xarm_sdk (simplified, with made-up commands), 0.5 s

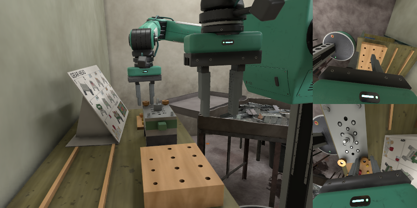R 538 -68 971, 0 0 -100, 100 3 0, 33. L 456 329 1044, -1 0 -100, 100 -7 -1, 39. Camera 617 655 1141, -15 -96 -24, -99 17 -4
right.set_servo_cartesian([538.4, -67.8, 971.2, -179.9, 0.1, 91.6])
right.set_gripper_position(255)
left.set_servo_cartesian([456.3, 329.0, 1043.6, -179.7, 0.2, 86.3])
left.set_gripper_position(298)

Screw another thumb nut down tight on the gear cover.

right.set_servo_cartesian([538.1, -67.8, 970.5, -179.8, 0.2, 116.3])
left.set_servo_cartesian([456.4, 328.9, 1043.6, -179.7, 0.1, 86.3])
